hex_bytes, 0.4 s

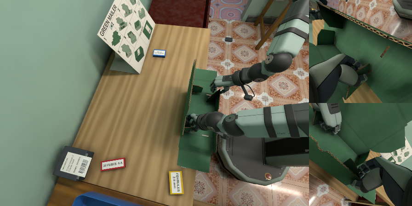R 257 650 337, -1 100 -1, -94 0 34, 19, tips 13 18 104, 18 52 104, 3 48 105, -10 47 102. L 118 690 159, -44 82 -36, -8 -44 -90, 13, tips 14 -29 102, 17 -42 100, 1 -68 103, -11 -76 102. Base. Camera 1510, -7 92 40, 100 7 0

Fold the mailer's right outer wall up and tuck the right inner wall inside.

59A7C183768381277B4C87FB75A80D8008AD80E7FF8D57FF7FF8DC802800800800800800800FE3800800800800800800800800800800800800800800800
